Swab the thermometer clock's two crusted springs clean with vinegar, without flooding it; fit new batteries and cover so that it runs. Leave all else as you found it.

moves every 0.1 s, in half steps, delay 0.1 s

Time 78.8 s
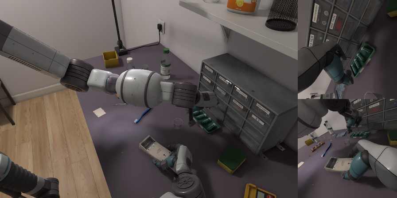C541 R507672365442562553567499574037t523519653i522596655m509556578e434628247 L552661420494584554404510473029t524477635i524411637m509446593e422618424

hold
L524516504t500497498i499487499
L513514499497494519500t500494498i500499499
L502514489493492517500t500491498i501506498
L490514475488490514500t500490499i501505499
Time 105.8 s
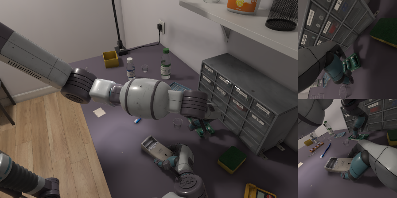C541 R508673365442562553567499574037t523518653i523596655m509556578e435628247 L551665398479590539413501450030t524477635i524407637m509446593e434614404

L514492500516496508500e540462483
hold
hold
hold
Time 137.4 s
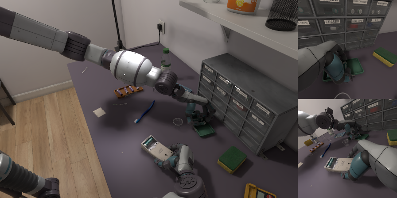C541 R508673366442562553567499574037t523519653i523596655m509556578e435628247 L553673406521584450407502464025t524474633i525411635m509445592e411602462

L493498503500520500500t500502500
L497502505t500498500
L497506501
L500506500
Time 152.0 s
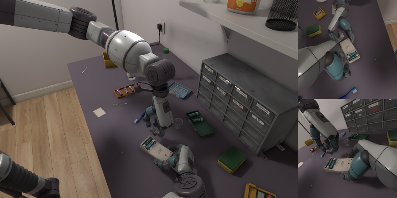C541 R508673365442562553567499574038t523517653i523594655m509556578e435628247 L494661390454586520438452562000t524454633i527429635m509445593e421580470

hold
hold
L500502500
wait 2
L501502498500496500500
L501502498499488497500
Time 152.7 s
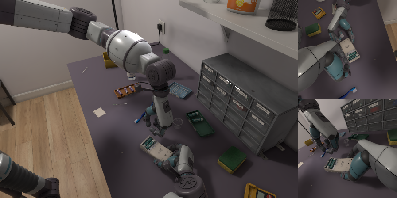C541 R508673365442562553567499574038t523517653i523594655m509556578e435628247 L495661390453586519437452562000t524454633i527429635m509445593e422580470

L501504496502478494500
L501504496504470491500
L501506491504458486500
L500506488507448483500
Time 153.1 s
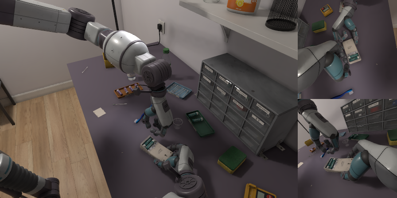C541 R508673365442562553567499574038t523517653i523594655m509556578e435628247 L495662389456589511423456545000t524454633i527429635m509445593e418582472

L499508487508442481500
L500506486509440479500e476522504
L500510486508440481500e479526499
L500508486509440479500
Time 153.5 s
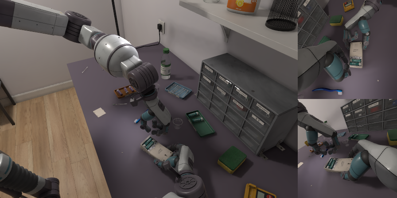C541 R508673365442562553567499574038t523517653i523595655m509556578e435628247 L495663385466594499406466506000t524454633i527429635m509445593e413587473

L498510484509438479500
L498508484509438479500
L499508483508438481500
L499508483509440479500e502548456
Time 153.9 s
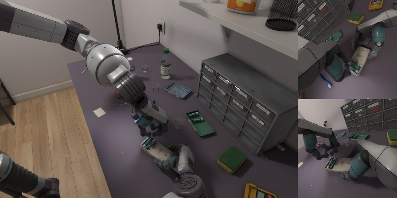C541 R508673365442562553567499574038t523517653i523594655m509556578e435628247 L496664382482598491409480463000t524454633i527429635m509445593e410596468

L498510482510440480500e507548449
L498510482509440482500e509550442
L498512482508444484500e509550439
L497516486507454486500e507542445
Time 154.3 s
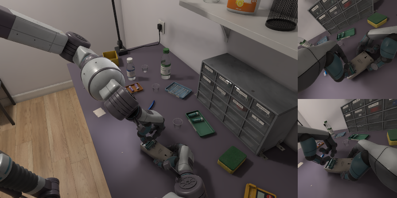C541 R508673365442562553567499574038t523517653i523594655m509556578e435628247 L496666379499600492431493428000t524454633i527429635m509445593e411606457

L495520492505472492500
L497524498505488496500
L496524502
L496520502
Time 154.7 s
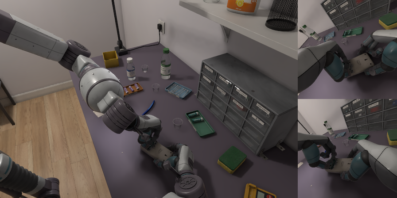C541 R508673365442562553567499574038t523517653i523594655m509556578e435628247 L496670378505600495441498419000t524454633i527430635m509445593e410611452

Rt504536493 L498516503
L496520502
L495520504i500499501
L495522504i500498502
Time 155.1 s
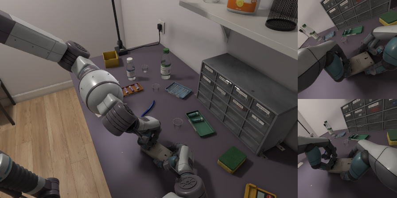C541 R508673365442562553567499574038t524517653i523595655m509556578e434628247 L495672378505600495441499419000t525453633i527431634m509445593e409611452

L495522504t499501501
Lt499501501i499498502
L497514501t500498499i500501500m500500498
L500504500t500495498i500504499m500501496
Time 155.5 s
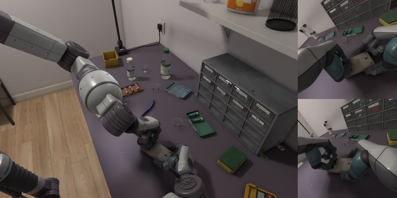C541 R508673365442562553567499574037t524518653i523595655m509556578e434628247 L495672378506600496441500419000t525453632i528431634m509445593e409611452

L501488498t501494497i501505498e508494503
L502472501497500501500t500495498m500500496e505488510
L487460513494500494500t499504502i499496502m500500503e482486531
L467460529490500489500i499496503e453486553
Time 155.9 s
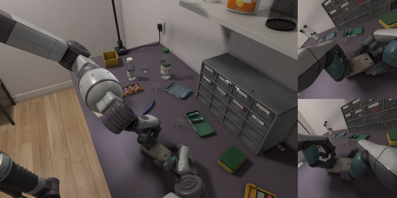C541 R508673365442562553567499574038t524517653i523595655m509556578e434629247 L494667379507600494441499419000t525450631i528433633m509446589e409610455

L454462537488500485500e437484564
L455462535488502485500e438482562
L465472527490500489500
L477484516493500493500
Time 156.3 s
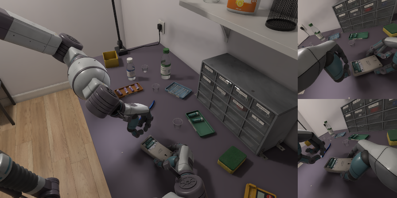C541 R508673366442562553567499574038t524517653i523595655m509556578e434628247 L486659386517598486440499420000t524454633i527430636m509446593e397607467

L491492506
hold
hold
hold
hold
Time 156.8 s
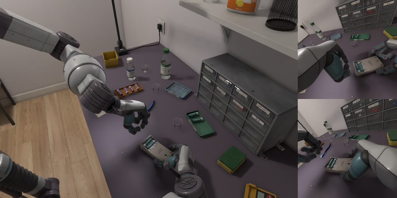C541 R508673365442562553567499574038t524517653i523595655m509556578e434628247 L485658386518597485440499420000t524454633i527430636m509446593e395606468

Rt502536492
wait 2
Lt500501502i499498502
Lt501509510i497486513
Lt501528519i495464519
Lt499545519i495450515
Lt498545510i498457504
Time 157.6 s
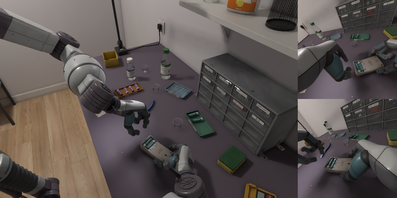C541 R508673365442562553567499574038t524517653i523595655m509556578e434628247 L485658386518597485440499420038t525479652i522396655m509446593e395606468

Lt498534501
Lt498518497i500491497
Li500496499
hold
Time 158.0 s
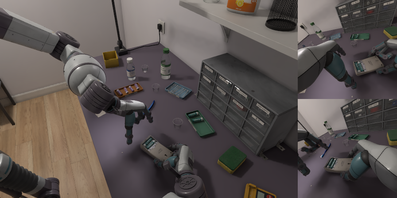C541 R508673365442562553567499574038t524517653i523595655m509556578e434628247 L485658386518597485440499420084t522512652i522371653m509446593e395606468

hold
hold
L491500511504502505500t500493501i500503501
L477498521508504510500t500489501i500506502
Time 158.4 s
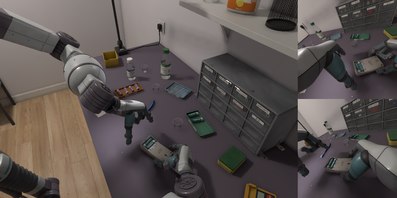C541 R508673365442562554567499574038t524517653i523595655m509556578e434629247 L484658387517598486440499420083t522512652i522370653m509446593e395606469

L457496536516506520500t500487501i500509502
L438494550522510529500t500488500i500510501e499470528
L423494562529512533500t500489500i500510500e498464532
L418498566532512535500t499489500i499510500e496466531
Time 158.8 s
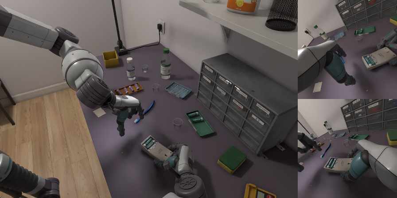C541 R508673365442562554567499574038t524517653i523595655m509556578e434629247 L471657397500600499435499424061t522496653i522383655m509446593e393600474

L426502559529510533500t499489500i499510500e497476522
Rt501536492 L439504549525508528500t500488500i500511500e497482515
L447506542524508525500t500488500i500511500e511470517
L452506538521508523500t500490500i500511500e542436523
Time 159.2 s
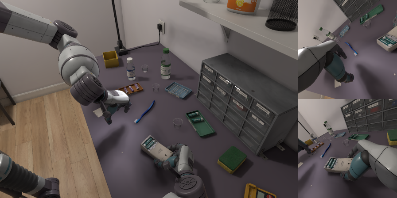C541 R508673365442562554567499574038t524517653i523595655m509556578e434629247 L457658409481596518430500428041t521483653i521396655m509446593e393595479

L455508535520508520500t500492500i500511500e566410527
L457510536518506519500t500499500i501511500e573406519
L457510536518506519500t500499500i500505500e568416509
L447514542521506523500t500498500i500504500e572418499
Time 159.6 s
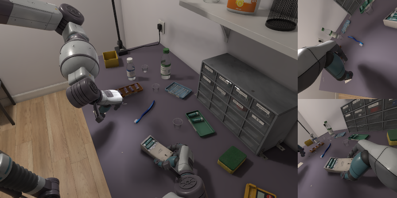C541 R508673365442562553567499574038t524517653i523595655m509556578e434628247 L447659416470590532427500432029t521477653i522408655m509446593e406577483

L437518549526508526500t500501500i500502500e580416488
L445516548525506524500t501494499i501509499m500500498e570432481
L463510535518504516500t500499500i500501500m500499500e550458482
L479504517511502509500i500499500e527480489
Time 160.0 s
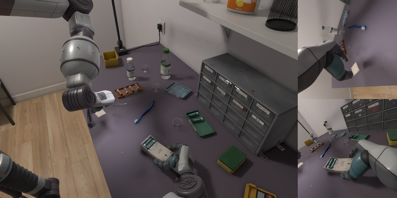C541 R508673365442562553567499574038t524517653i523595655m509556578e434628247 L435662426460578547424500436023t522473653i522414654m509446592e419564481

L491502506m500500501e512494493
hold
hold
hold
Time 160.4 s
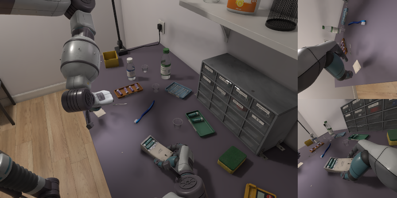C541 R508673365442562553567499574038t524517653i523595655m509556578e434628247 L434662426459577549423500436026t521475653i522410655m509446593e420563480

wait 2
L502512501
L504524501
L506538502
L508544503
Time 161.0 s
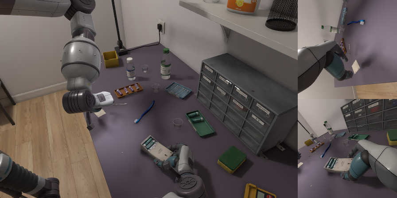C541 R508673365442562553567499574037t524517653i523595655m509556578e434628247 L435665427459577549423500436026t521475653i522410655m509446593e420566479

L503538502e504516491
L502526501
L500516500
L500514500
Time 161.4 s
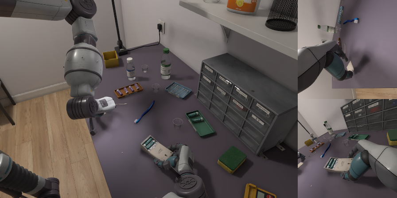C541 R508673365442562553567499574038t524517653i523595655m509556578e434628247 L435672427459577549423500436026t521475653i522410655m509446593e421569477

L500508500
hold
hold
Lt500498500i500501500
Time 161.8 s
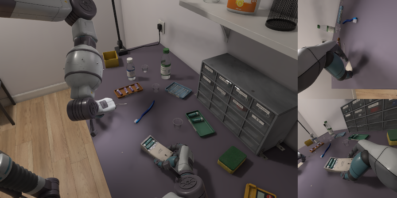C541 R508673365442562553567499574037t524517653i523595655m509556578e434628247 L435673427459576550423501436026t521475653i522410655m509446593e421569477

L501504503t500494500i501505500
Lt500491500i501508500
L499504502t500489500i501511500
Lt500489500i502513500
Lt500498499i501506499
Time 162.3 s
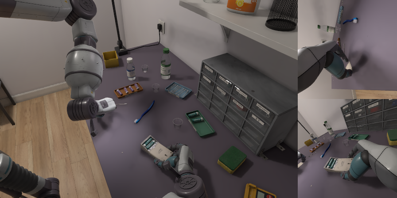C541 R508673365442562553567499574037t524517653i523595655m509556578e434628247 L436673427459577550423501436015t521465653i522414655m509446593e421569477

Lt501493498i502512497m500500497
Lt501489497i502516496m500501496
Li502515497
Lm500500496
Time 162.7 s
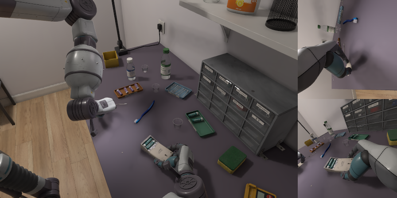C541 R508673365442562553567499574037t524517653i523595655m509556578e434628247 L436673427459577550423501436005t522459652i523421655m509446590e421569477

Lm500500496
Lm500500496
Lm500500496
Lm500500496
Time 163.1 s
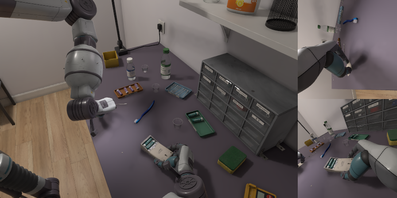C541 R508673365442562553567499574037t524517653i523595655m509556578e434628247 L436673427459577550423501436005t522459652i523421655m509446585e421569477

hold
Lm500500497
L497504501
L497498501m500499498
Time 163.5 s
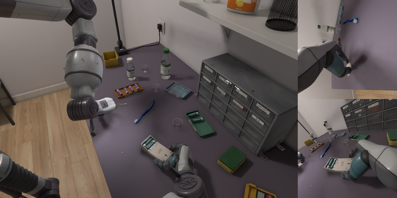C541 R508673365442562553567499574037t524517653i523595655m509556578e434628247 L436673427459577550423501436005t522459652i523421655m509446581e421569477

L499488502
L503468502497500501500t501493498i502510497m500498498
L513450499494502498500t500496499i501506498e497462519
L544444495482506488500t500497500i500504499m500499500e486442532
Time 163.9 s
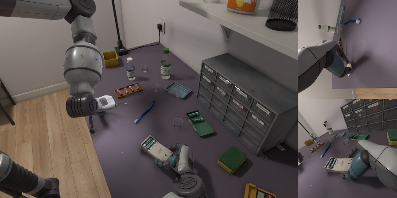C541 R508673365442562553567499574038t523517653i523595655m509556578e435629247 L436667427460578548423499436005t521459653i524423654m509444579e420565480

L575450494469510478500t500496499i500505499m500500502e469432544
L588458493459510471500t501495499i501505499m500500501e445436555
L578470491453512469500t501494498i501507498e428448558
L559478486451514468500t501492498i501508498m500500499e413462560
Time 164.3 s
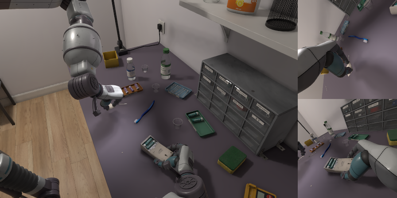C541 R508673365442562553567499574038t523517653i523595655m509556578e434628247 L453658424478593528418498443005t522459653i524423655m509444580e411552490

L540484483450514470500t501491497i502509497e400476559
L529490481450512470500t501490497i502510497e391486553
L525494480448512471500e387492545
L520496480448514471500e389496538
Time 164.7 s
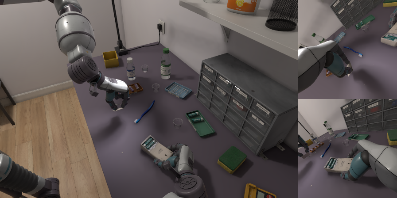C541 R508673365442562553567499574038t523517653i523595655m509556578e435628247 L461656419500600496412498452005t521460653i524424655m509444579e391548500

L514502478448514473500
L510506478446512477500
L506510476443512477500
L500514474443512477500e418532508
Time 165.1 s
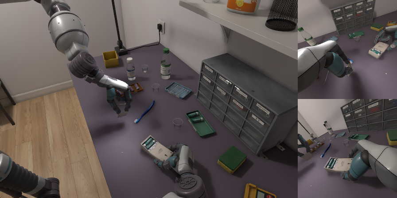C541 R508673365442562553567499574037t523517653i523595655m509556578e435628247 L464656413514591460408497461005t521460653i524424655m509444579e372551505

L495516475447512479500e434538502
L494514480457510486500e449538498
L494512484468506491500e457540493
L497510486474504492500
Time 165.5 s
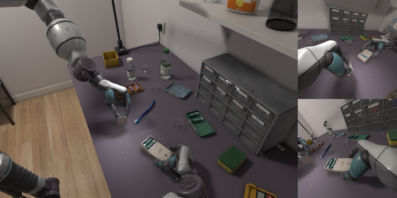C541 R508673365442562553567499574038t523517653i523595655m509556578e434628247 L464657407518573434405497469005t521460653i524424655m509444579e362557504

L497512486477504492500
L496510488478504493500
L498506489482504495500
L499504490484504495500t501492498i501508498
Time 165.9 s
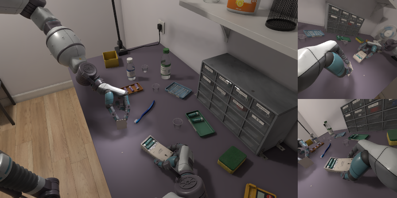C541 R508673365442562553567499574037t523517653i523595655m509556578e434628247 L463658404519562424404496474005t521460653i524424655m509444579e353567502

L500506493486502496500t501493498i501507498
L499506490488502497500t500494498i500506498
L500504488489502495500t500495499i500505499
L500504493489502495500t500496499i500504499m500500501
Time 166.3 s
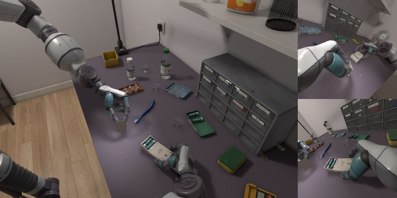C541 R508673365442562553567499574038t523517653i523595655m509556578e434628247 L463659402518554418403497476005t521460653i524424654m509444579e346577498

L497506493488502497500
L500504493488502497500
L499506490486502496500m500500501
L499510490483502493500m500500501
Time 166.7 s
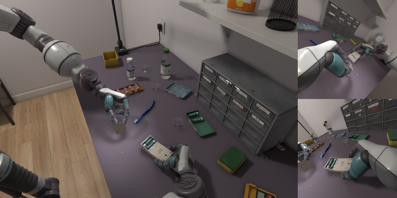C541 R508673365442562553567499574038t523517653i523595655m509556578e434628247 L462660400518547413402497478005t521460653i524424655m509444580e336589491

L497514486477504492500
L498514484472506491500
L500516486474504492500t501495499i501505499e473574435
L502522487480504494500t501496499i501504499m500500499e487558446
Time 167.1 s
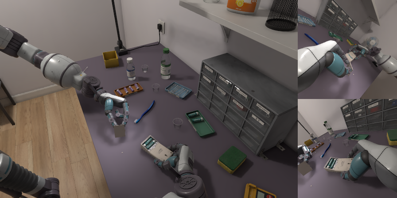C541 R508673365442562553567499574037t523517653i523595655m509556578e435628247 L461662397516530406402499482005t521460653i524424655m509444580e327606476

L501526491486502496500m500501500e495544456
L502524497
L501520498m500500501
L500512500
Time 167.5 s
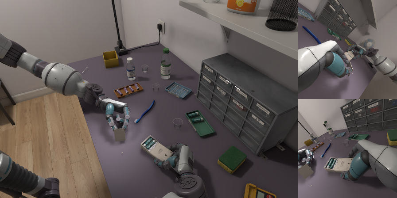C541 R508673365442562553567499574037t523517653i523595655m509556578e434628247 L461667396516524404401500483005t521460653i524424655m509445580e326613470

Lm500500501
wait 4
L502500501
hold
hold
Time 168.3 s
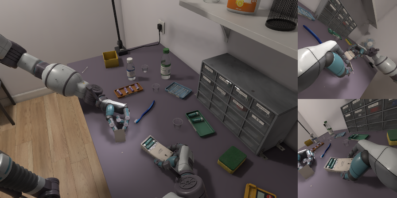C541 R508673365442562553567499574037t523517653i523595655m509556578e434628247 L462667396516524404401500483005t521460653i524424655m509445581e326613470

hold
Lt500497499i500503499m500500501
Lt500501500i499500500m500499504
Lt500505500i499496500m500500505
Lt500506500i499495500m500503507
Lm499502506
